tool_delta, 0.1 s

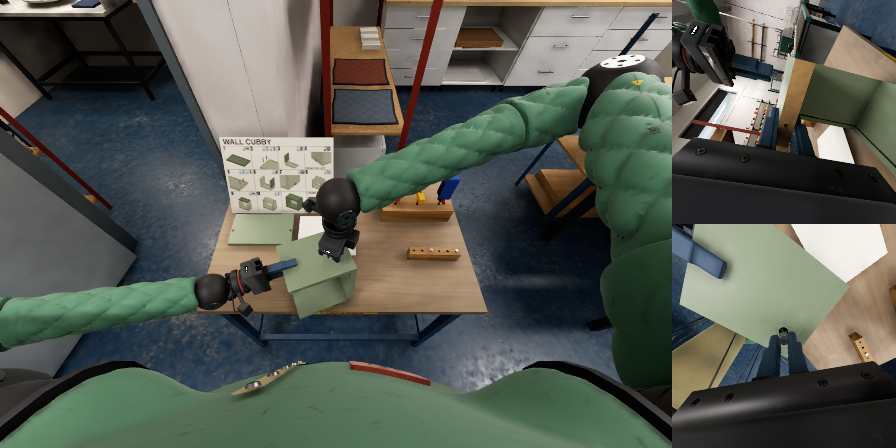R 6 580 315, 0 100 1, 42 -1 91, 11. L -114 624 305, 94 0 34, 1 100 0, 16. Base. Head 0 54. Camera 857, 0 82 58, 100 0 0

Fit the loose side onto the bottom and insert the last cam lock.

R500501500500500500489 L500500500499500500484 B500500500
